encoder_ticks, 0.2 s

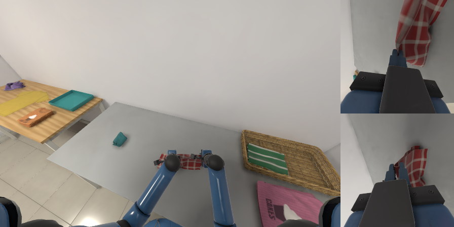R joints -1 -10 125 0 -79 90, 486 -213 940, 58 0 -81, -81 -1 -58, 13. L joints -39 2 112 -22 -86 -55, 485 -10 940, 58 0 -81, -81 0 -58, 3. Torso joints 723. Base. Head 0 42. Camera 114 0 1656, 74 0 -67, 0 -100 0
2042,1932,3468,2046,1149,3071,13,1600,2075,3321,1800,1072,1428,3,723,0,0,2048,2048,2526

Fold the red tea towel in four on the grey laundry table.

2042,1964,3408,2046,1160,3071,6,1625,2096,3266,1821,1098,1417,5,723,0,0,2048,2048,2528
